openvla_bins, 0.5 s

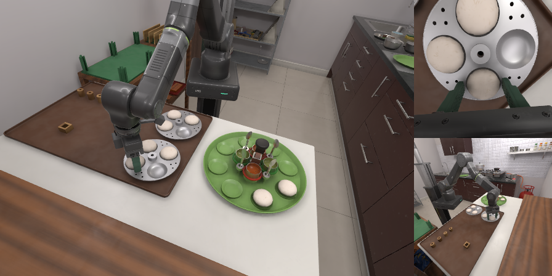R -227 68 671, -9 73 67, 44 64 -63, 66. Base. Camera 552, 10 -73 -67

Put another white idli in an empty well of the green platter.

128 128 128 128 128 128 120 128 128 128
